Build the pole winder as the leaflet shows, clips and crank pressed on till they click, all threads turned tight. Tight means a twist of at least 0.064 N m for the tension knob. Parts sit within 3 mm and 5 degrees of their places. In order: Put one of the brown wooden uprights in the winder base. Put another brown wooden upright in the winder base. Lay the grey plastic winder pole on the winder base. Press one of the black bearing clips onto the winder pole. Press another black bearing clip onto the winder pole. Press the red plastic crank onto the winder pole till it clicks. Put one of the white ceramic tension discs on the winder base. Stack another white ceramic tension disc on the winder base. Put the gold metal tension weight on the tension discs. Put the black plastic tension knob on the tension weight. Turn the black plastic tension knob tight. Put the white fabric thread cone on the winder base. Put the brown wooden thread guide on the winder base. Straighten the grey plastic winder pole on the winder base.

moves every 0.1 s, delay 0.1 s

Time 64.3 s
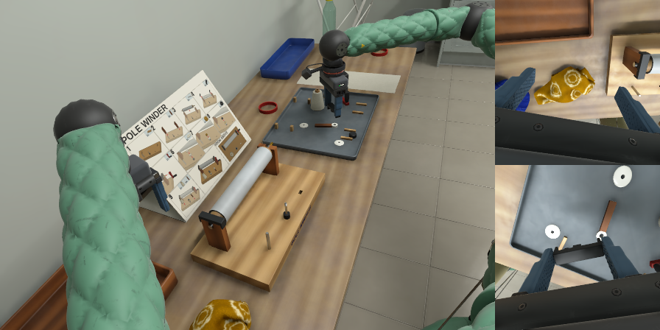C539 R549654497500600500473500596064e673609534 L434615353500600500569500572110e488587242

R456483460500481500500
R456483459500481501500
R456483459500481501500e441493482
R456483460500481501500e442492479
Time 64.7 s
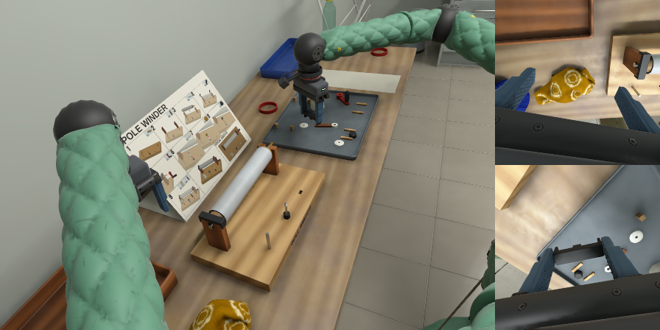C539 R527647478501600499444501583064e642605528 L434615353500600500569500572110e488587242

R456483460500481501500e442493476
R456483460500481501500e443493473
R456483460500481500500
R459485462500482500500
